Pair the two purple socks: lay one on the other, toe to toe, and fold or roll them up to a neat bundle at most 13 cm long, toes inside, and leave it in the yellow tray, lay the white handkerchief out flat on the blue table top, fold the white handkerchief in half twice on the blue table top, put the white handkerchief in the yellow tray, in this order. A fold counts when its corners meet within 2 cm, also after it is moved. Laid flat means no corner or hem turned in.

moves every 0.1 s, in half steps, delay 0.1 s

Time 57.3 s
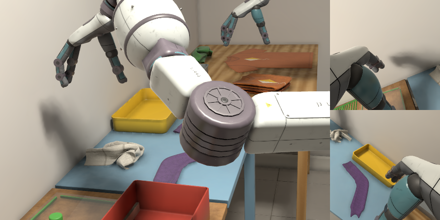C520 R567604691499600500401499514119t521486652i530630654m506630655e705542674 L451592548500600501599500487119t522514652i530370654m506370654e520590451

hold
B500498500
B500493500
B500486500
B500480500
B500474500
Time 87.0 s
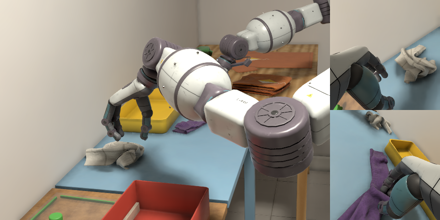C520 R531666683500600501407500462019t521537653i530576654m506577654e656587740 L469638568500600501596500471051t521478653i530406655m506406655e548602460

R502510501t500504500i500496500m500496500
Rt500506500i500494500m500496501
Rm500496501
Rt501506500i500494500m500495500
Rt501506500i500494500m500495500
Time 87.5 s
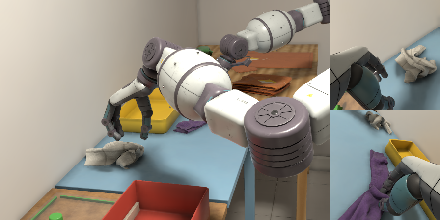C520 R531666683500600501407500462008t521542654i530569655m506571655e656587740 L469638568500600501596500471051t521478653i530406655m506406655e548602460

Rt501507500i500493500m500495500
Rt500507499m500495500
R502510501t500503499i500498499m500494500
Rm500494500
Rt501510498i500492498m500498499
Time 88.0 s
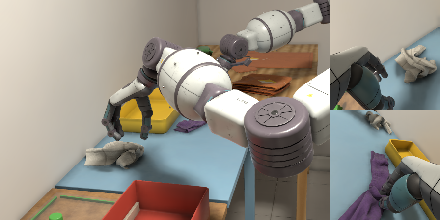C520 R531666683500600501407501462002t521543654i530566656m506564656e656587740 L469638568500600501596500471051t521478653i530406655m506406655e548602460

Rt503524492i499483494m500495496
Rt504536486i498475490m501491494
Rt505541481i498472487m501488493
hold
Rt505541482
hold
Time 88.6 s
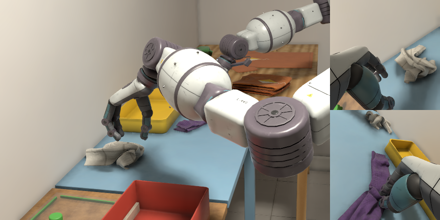C520 R532666683501600501407501462000t520544654i530563655m506565654e656587740 L469638568500600501596500471051t521478653i530406655m506406655e548602460

R501506502
R501496502
R501480502500498500500
R497454505501494502500
R496432507503488503500
R494416508504480505500
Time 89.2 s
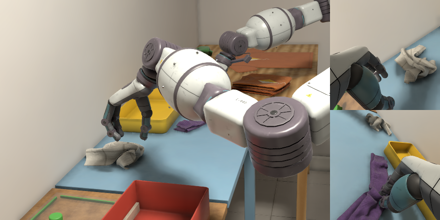C520 R531657684499600502409500458000t520545654i530563655m506565654e657583740 L469638568500600501596500471051t521478653i530406655m506406655e548602460

R490406509506476507500
R489402512506472507500
R489400512506472507500
R489400513506472507500
R489400513506472507500
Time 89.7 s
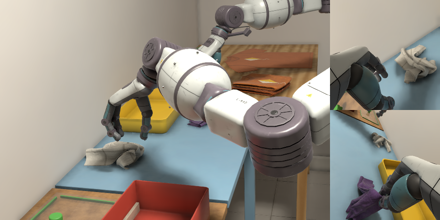C520 R528630687491599507423498437000t521545654i530564655m506565654e657577741 L469638568500600501596500471051t521478653i530406655m506406655e548602460

R487402514506472507500
R484408517504472507500e477500498
R475426528504474507500e468506497
R464446540506476507500
R449472554506478505500
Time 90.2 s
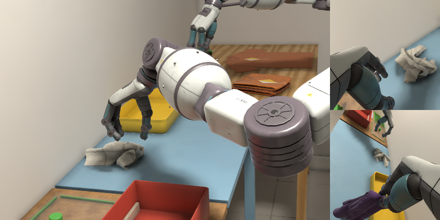C520 R524609693483598509439496421000t521545654i530564655m506565654e650578741 L469638568500600501596500471051t521478653i530406655m506406655e548602460

R436490566506478505500
R431502572506480505500
R430504574506482505500
R430504574506482505500
R430504574506482507500e420514475
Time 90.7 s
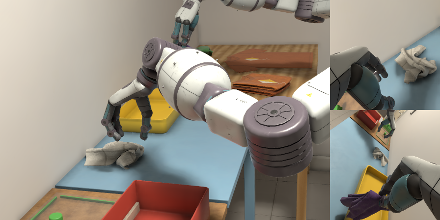C520 R504607714475597508458497409000t521545654i530564655m506564654e630588736 L469638568500600501596500471051t521478653i530406655m506406655e548601460

R431504572508482506500e419504473
R438502568507484504500e421498473
R449504554507488502500
R464502540505492503500
R483500520
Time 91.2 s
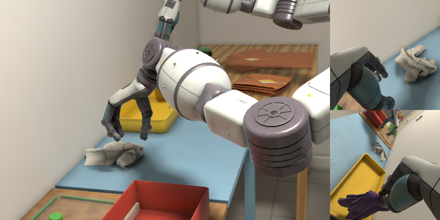C520 R490607728471595507471499404000t521545654i530564655m506564654e611588729 L469638568500600501596500471051t521478653i530406655m506406655e548602460

hold
hold
R501502502502500501500
hold
hold
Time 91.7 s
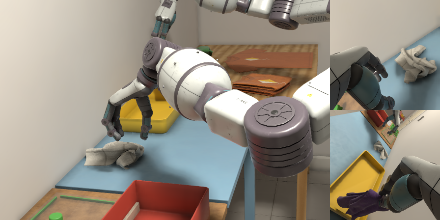C520 R489607730470595508472500404000t521545654i530564655m506564654e611588729 L469638568500600501596500471051t521478653i530406655m506406655e548602460

hold
hold
hold
hold
hold
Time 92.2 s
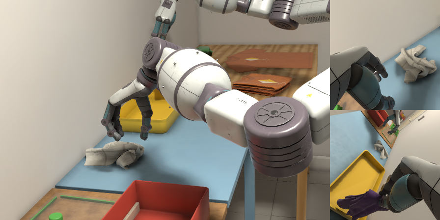C520 R489607730470595509472500404000t521545654i530564655m506564654e611588729 L469638568500600501596500471051t521478653i530406655m506406655e548602460

hold
hold
hold
hold
R499516496
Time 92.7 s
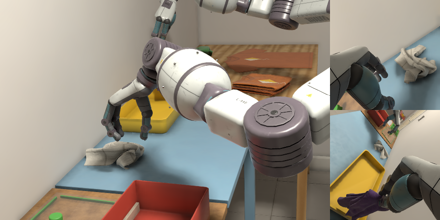C520 R489607730470595509472500404000t521545654i530564655m506564654e611588729 L469638568500600501596500471051t521478653i530406655m506406655e548602460

R498534492
R495552491
R492562488
R491564476
R489558463
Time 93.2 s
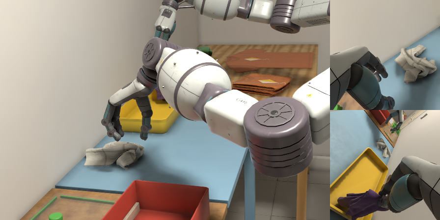C520 R488620728470595509472500404000t521545654i530564655m506564654e612594728 L469638568500600501596500471051t521478653i530406655m506406655e548602460

R486550452
R483544442e498518492
R482542439
R485540440
R484542438
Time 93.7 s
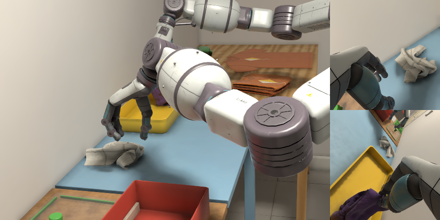C520 R483633713470595509472500404000t521545654i530564655m506564654e611600725 L469638568500600501596500471051t521478653i530406655m506406655e548602460

R483542442
R488542460
R495540483
R506540513
R514538540
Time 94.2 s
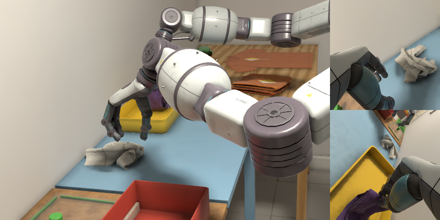C520 R480644703470595509472500404000t521545654i530564655m506564654e610606722 L469638568500600501596500471051t521478653i530406655m506406655e548602460

R517536558
R518536561e515498508
R518536561
R516534556
R512532542
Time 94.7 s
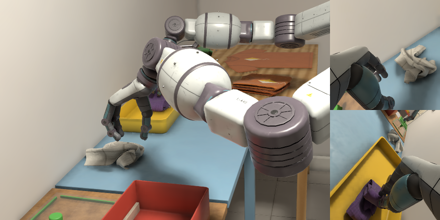C520 R485654718470595508472500404000t521545654i530564655m506564654e614606724 L469638568500600501596500471051t521478653i530406655m506406655e548602460

R508524527
R504512515t504530488i499483492m501495496
R503502510t502509496i500500498m500506499
R502498506t501494499i500512500m500513501
R501498504t501491500i500516501m500512501 L499500502
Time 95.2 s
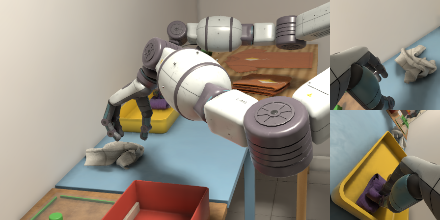C520 R487658724470595509472500404004t521546653i530569655m506571654e614607724 L469638568500600501596500471051t521478653i530406655m506406655e548602460

R502498506t501489500i500513499m500510501 L487508514500498500500
R502500506t500495500i500505499m500503500 L475516528500494500500
R502502506t500499500i500499499 L462528542500492500500e475508551
R500500506 L451534554498492501500e471508565
R499488504 L446536559498492501500e470512577
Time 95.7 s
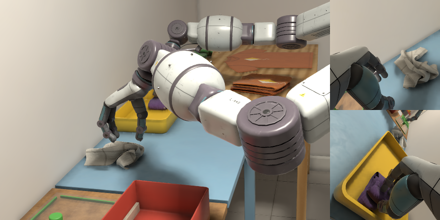C520 R487658726470595509472500404022t522537653i530579655m506579654e615607724 L463642575500600501597500476051t521478653i530406655m506406655e543603471

R500474500i500499500 L443536562499490502500e474514582
R502458499 L445538562501490502500e476512584
R500442500 L450536558501490502500e479510579
R500430500 L459528545499492502500
R499430498 L468520534499494502500
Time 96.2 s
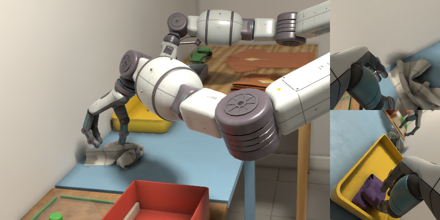C520 R487647726470595509472500404021t522537653i530578655m506579654e615602726 L448652591501600500599499484051t521478653i530406655m506406655e537606492

R500454500 L482510518
R500484500
hold
hold
R493502481499502498500t500499500i500502500m500502500 L496514501t500501500m500499500
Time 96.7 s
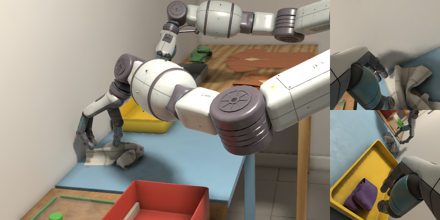C520 R487639726470595509472500404021t522537653i530578655m506579654e614600726 L445654594500600500599500486051t521478653i530406655m506406655e536606495

R483504457t500495500i500506500m500505500e486502494 L494528502t500502500i500498500m500498500
R472508433499502496500t500492500i500509500m500508500e480504487 L494540500
R465508416499504496500t500492500i500508500m500508500e472512481 L493542498t500502500
R465508406497504497500e467516478 L495540497
R464508404497502497500e464514475 L498532499
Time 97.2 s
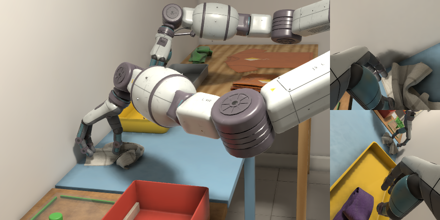C520 R481641710473596509470500405038t522529653i530587655m506587654e608603722 L444663594501600500599499486055t521480653i530404655m506404655e538610497

R462508405497504497500e459514472 L498520501
R464510404496504495500 L499514498
R464510404498504494500 L499510488
R462506405499504496500 L493502475
R463508402497504497500 L491502461
